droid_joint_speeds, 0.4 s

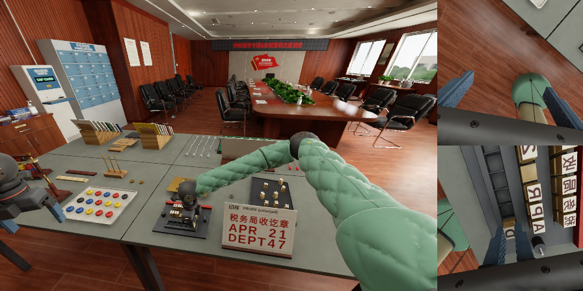R joints 85 32 -112 114 -104 70 20, 630 -35 54, 0 -1 -100, 91 -41 0, 15. L joints 104 78 -104 125 -88 87 -134, 593 432 293, 0 0 -100, 0 -100 0, 110. Torso joints 749. Camera 150 -22 735, 84 -25 -48, -28 -96 0

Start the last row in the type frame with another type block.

[0.00, 0.00, 0.00, 0.00, 0.00, 0.00, 0.00, 0.73, 0.00, 0.00, 0.00, 0.00, 0.00, 0.00, 0.00, 0.00, 0.000]
